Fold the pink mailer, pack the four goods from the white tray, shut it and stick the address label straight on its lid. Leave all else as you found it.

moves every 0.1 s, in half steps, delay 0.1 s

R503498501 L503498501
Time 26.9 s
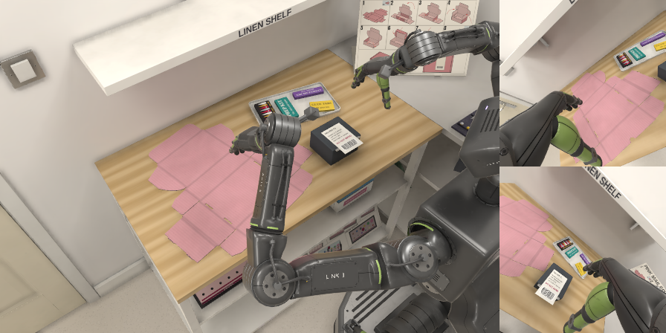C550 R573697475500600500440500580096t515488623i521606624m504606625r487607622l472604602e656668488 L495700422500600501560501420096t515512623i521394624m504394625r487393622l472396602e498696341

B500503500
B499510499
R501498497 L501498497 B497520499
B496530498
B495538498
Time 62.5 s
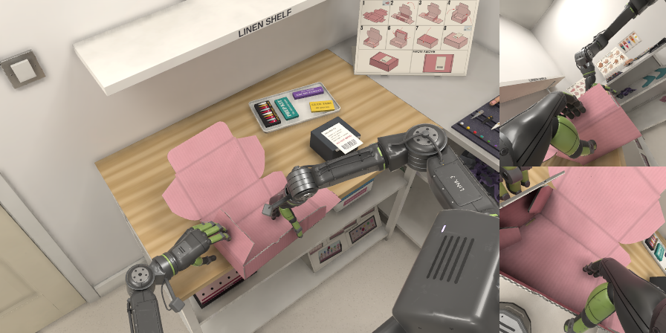C550 R511757410519595476443531576096t515491622i521604625m504606625r487607622l472604602e591686415 L466744388552573544444568453055t515489625i521418625m504419625r487417622l473415609e450725286

L519528516t500490500i500512501m499509501r500511500l500510500
L511520507t500489500i500513501m499511501r500512500l500511500
Rm504497503 L502512499t500489500i500512500r500512500l500511500e497496497
Lt500489500i500508500m500499501r500507500l500510500e494494496
Rm504497502 L497514497t500499499i500503499m500501499r500503500l500504500
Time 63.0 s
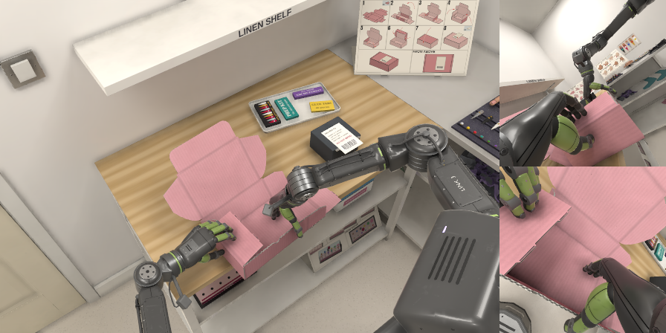C550 R511757410519595476443531576096t515491622i521604625m504606625r487607622l472604602e591686415 L469746391553571545445570455038t515478625i521427626m504424626r487429622l473426609e452728291

Rt500501501 L497514497t500497499i500504499m500503499
L497512497m500503499r500502499
L496512495
L494512496
L494512496r500501500
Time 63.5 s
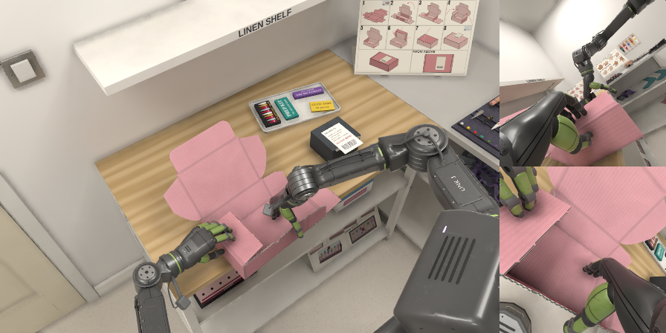C550 R511757410519595476443531576096t516489623i521604625m504607625r487607622l472604602e591686415 L469746390553572545445570455035t515474624i521426626m504423625r487431622l473429609e452727290

L494512496
L493512494
hold
hold
R500500500500500500500t499503500 L500500500500500500500
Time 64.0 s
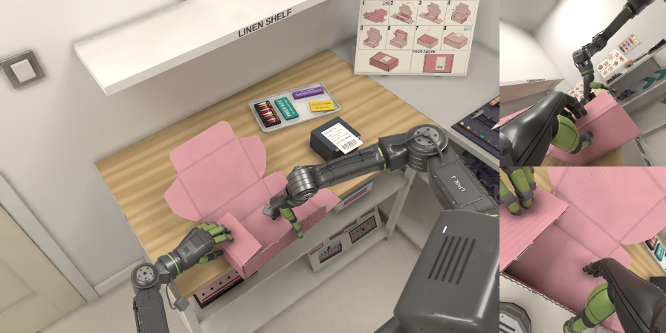C550 R511757410519595476443531576096t516490623i521604625m504607625r487607622l472604602e591686415 L468746390553572545445570455035t515474624i522426626m504423625r487430622l473429609e452727290

hold
Rm500499500 Lt500497499i499507499m500505499r500501500l500502500
Rm499502499 Lt501495499i499508499r500501500l500503500
Rm498502499 Lt501494499i499508499m500505500r500501500
R502500499m498502499 Lt500497499r500501500
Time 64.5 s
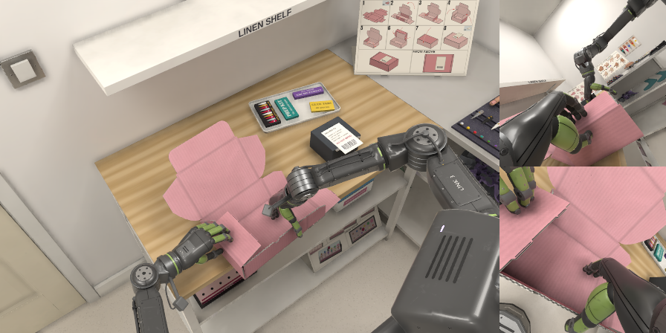C550 R511757410519595476443530576096t514492622i521604625m507605626r487607622l472604602e591686415 L468746390554570546445571456028t515472623i521429625m504428625r487432622l473431609e452728290

Rt501500501m497502499 Lt500499500l500501500
R505508496495500498500m497502499 L505512502493498505500t500503501i500501500m501500500r500498500l500498500
R508516493492498497500m497502499 L511520507490498508500t500505501i500503500m500504500r500503500l500501500
R508518493492498497500t502502500 L510522505492498507500i500505500m500505500r500503500
R509518495t502502500 L504520500t500498500i500502500m500501500r500502500l500501500
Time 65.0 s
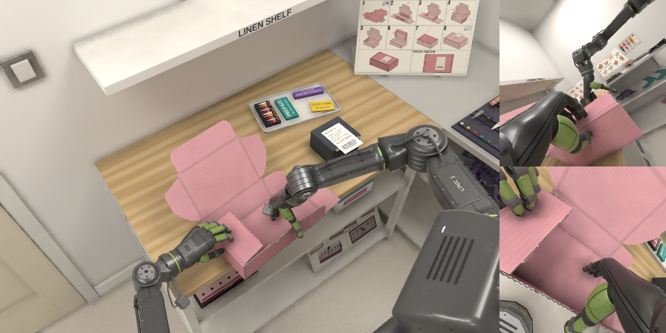C550 R511757410519595474442532575096t514490623i521604625m503608623r487607622l472604602e591687415 L468746390553572545444569454029t515474624i521431625m504428625r487433622l473432609e452727290

Rm500499502 L502520499t500493499i500503499m500501499
L501520497r500501500
Rm500499503 Lr500501500
Rm500499503 L501518497
L500518496
L499516496
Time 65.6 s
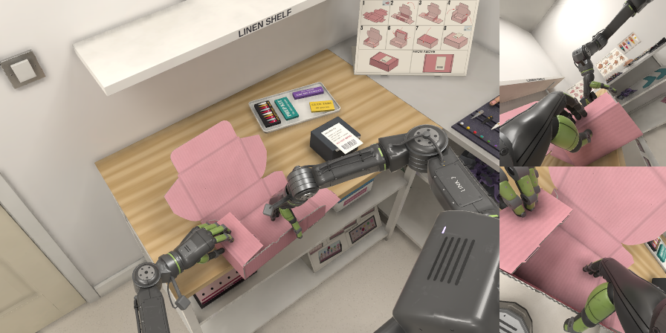C550 R511757410518595475442531575096t516492623i521604625m503607624r487607622l472604602e591687415 L468747390552572545444569454027t515470623i521429626m504427625r487433622l473433609e452727290

Rm500499502 L499516496
L499516496
L498516494
Rm501499502 L495516493
L495516493
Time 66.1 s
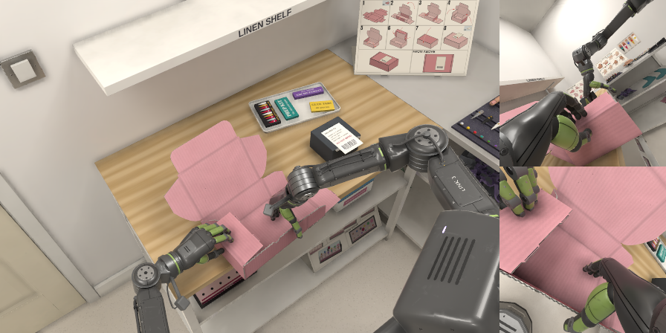C550 R511757410518595475441531575096t516492623i521604625m504607625r487607622l472604602e591687415 L468747390552572545444569454026t515468623i521428626m504426625r487431622l473433609e452727290

Rt499500500
Rm500499502 L498516494
hold
Rt499501500
Rm500499502
